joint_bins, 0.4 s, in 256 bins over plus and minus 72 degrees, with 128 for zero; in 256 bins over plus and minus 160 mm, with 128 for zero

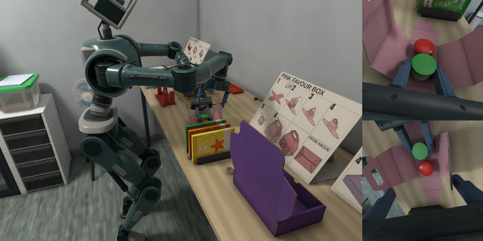R joints 89 28 -89 81 -79 101 -37, 474 -132 129, -27 -2 -96, 96 2 -27, 110. L joints 85 22 -121 88 0 18 -106, 453 -78 23, 1 -87 -49, -100 0 -1, 40. Torso joints 351. Base. Camera 249 -1180 588, 7 89 -46, 99 -10 -4

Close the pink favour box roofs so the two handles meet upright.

127 141 130 160 131 125 147 254 128 128 128 128 128 128 128 75 128 128 128 128
